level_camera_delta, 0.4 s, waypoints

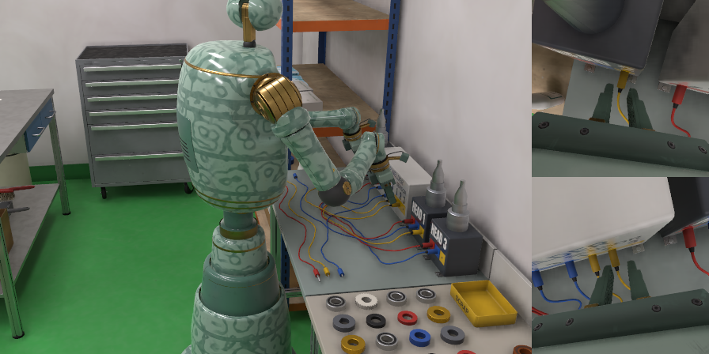R 413 827 1758, 37 93 4, 9 1 -100, 22. L 365 828 2108, 32 91 28, 17 23 -96, 22. Base. Camera 908, 0 39 92, 100 0 0

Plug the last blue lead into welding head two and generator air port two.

R444480414499549500500 L434481500494450498500 B500500500
